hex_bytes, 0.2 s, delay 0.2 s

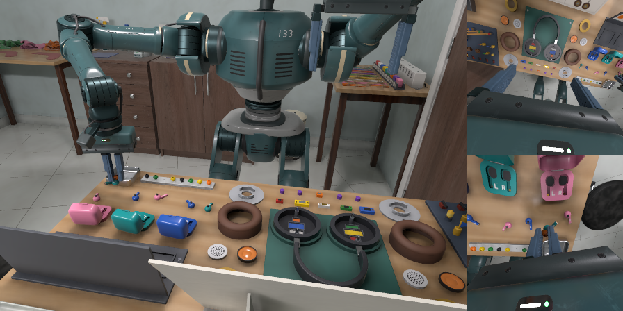R -282 401 648, -1 100 0, -100 -1 -10, 12. L 187 100 499, 0 100 0, -99 0 17, 110. Base. Camera 1268, 0 47 88, 100 -1 0

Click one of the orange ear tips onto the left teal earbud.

80A8058BD800800800F44800800800800800800000800800800
